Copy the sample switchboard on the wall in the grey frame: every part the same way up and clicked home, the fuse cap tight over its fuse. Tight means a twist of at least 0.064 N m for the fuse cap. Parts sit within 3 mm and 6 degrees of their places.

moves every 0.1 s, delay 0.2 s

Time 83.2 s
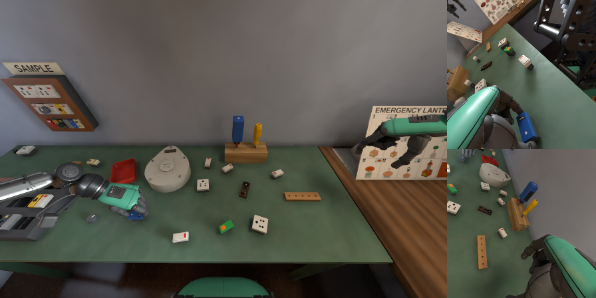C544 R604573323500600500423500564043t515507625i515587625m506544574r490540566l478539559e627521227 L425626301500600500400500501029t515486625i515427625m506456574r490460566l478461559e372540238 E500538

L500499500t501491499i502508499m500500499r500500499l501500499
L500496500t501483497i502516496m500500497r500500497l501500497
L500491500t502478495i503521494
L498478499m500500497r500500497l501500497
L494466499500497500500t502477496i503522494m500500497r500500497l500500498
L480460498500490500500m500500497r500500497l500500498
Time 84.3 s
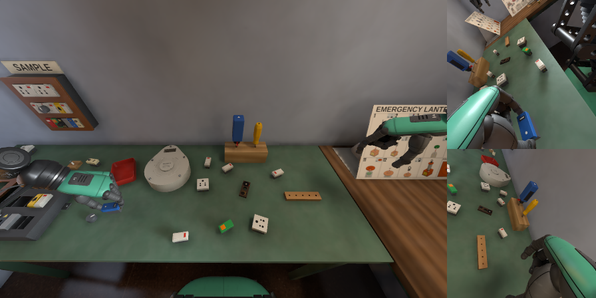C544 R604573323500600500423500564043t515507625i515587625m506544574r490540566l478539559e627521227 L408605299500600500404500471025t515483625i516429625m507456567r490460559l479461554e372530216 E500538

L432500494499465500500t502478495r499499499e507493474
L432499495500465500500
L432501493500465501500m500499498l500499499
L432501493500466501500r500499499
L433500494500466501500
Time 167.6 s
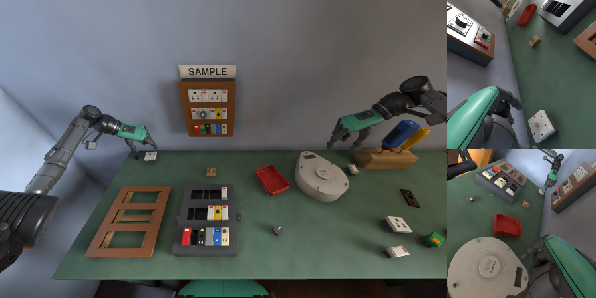C544 R603590350500600500400500508043t515507625i515587625m507544574r490540566l478539559e613546271 L410615369496597525401501484043t515493625i515413626m506456574r490460566l478461559e403570276 E500538

hold
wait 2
L499499500
hold
L499499500
hold
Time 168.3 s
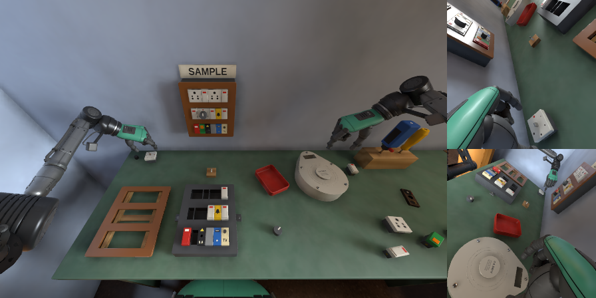C544 R603590350500600500400500508043t515507625i515587625m507544574r490540566l478539559e614546271 L410615369496597526401501484043t515493625i515413626m506456574r490460566l478461559e403571276 E500538

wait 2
L501509499t500497500i500503500
L502519499500501500500
L502524499
L501521499t500497500i500503500
L501515499i500503500
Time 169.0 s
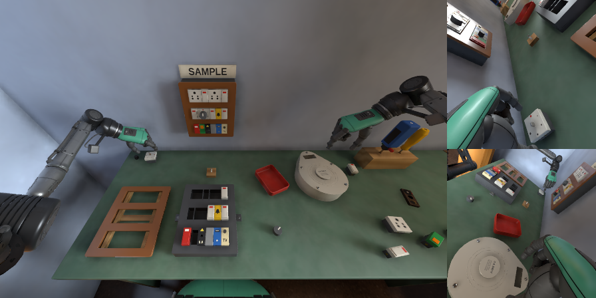C544 R603590350500600500400500508043t515507625i515587625m507544574r490540566l478539559e614546271 L410620369497597526401501485040t515491625i515416626m506456574r490460566l478461559e404572276 E500538

L501508500t500497500i500503500
L500503500t500497500i500504500
Lt500497500i500505500
Lt500497500i500505500
Lt500496500i500506500
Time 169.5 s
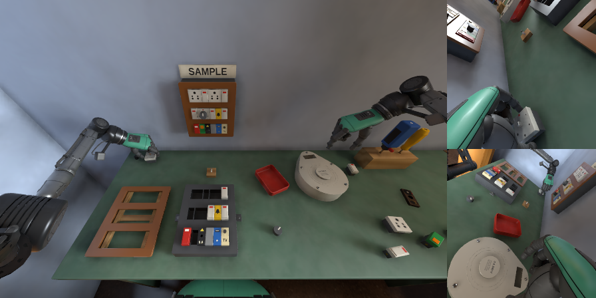C544 R603590350500600500400500508043t515507625i515587625m507544574r490540566l478539559e613546271 L411626369497597526401501486033t515487625i515421626m506456574r490460566l478461559e406573276 E500538

Lt500496500i500506500
L500499500t500496500i500507500
L500496500t500496499i500505499
L500491500t501488498i501512497m500500498r500500498l501500498
L500479500t501479496i502519495m500500497r500500497
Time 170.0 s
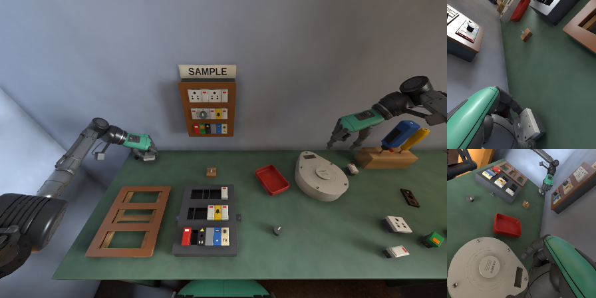C544 R603590350500600500400500508043t515507625i515587625m507544574r490540566l478539559e614546271 L411625369497597526401501485027t515484625i515427626m506456574r490460566l478461559e405573276 E500538

L500466500t502477495i503521494m500500497r500500497l501500497
L500455500t502476495i503522494m500500497r500500497
L499449499m500500497r500500497l501500498
L500447499m500500497r500500497l501500498
L500447499m500500497r500500497l500500498
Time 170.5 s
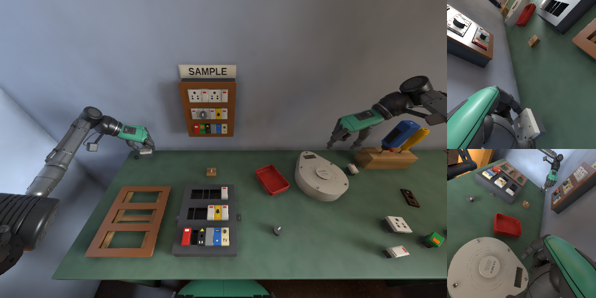C544 R603590350500600500400500508043t515507625i515587625m507544574r490540566l478539559e614546271 L411610369497596526401500485025t515482624i516428626m506456570r490460562l479461556e402569276 E500538

L500447500499501500500
L500447500m500500497r500499497l500500498
L500449500
L500454497m500500497l500499498
L499465489e492489498
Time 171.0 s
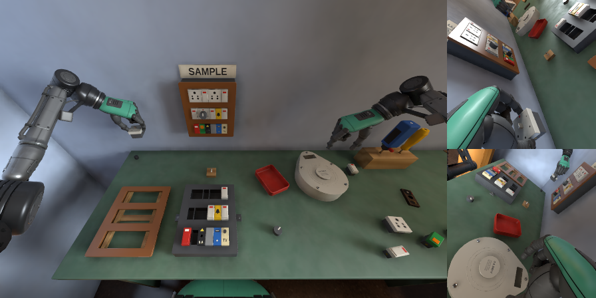C544 R603590350500600500400500508043t515507625i515587625m507544574r490540566l478539559e613546271 L411582368497597526401500486025t515482624i516428626m506456566r490460558l479461553e400560280 E500538

L499478479m500499498r499499499l500499499
L499491467
L499501460500500500500
L499512467r500498499l500499499
L500523480
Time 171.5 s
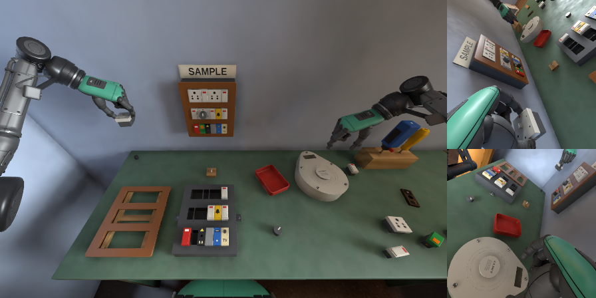C544 R603590350500600500400500508043t515507625i515587625m507544574r490540566l478539559e613546271 L411569358496597526401500486026t515482624i516428626m506455563r490459556l478460551e393562272 E500538

L501535492
L500543498
L500547500
L500547500
L500542500
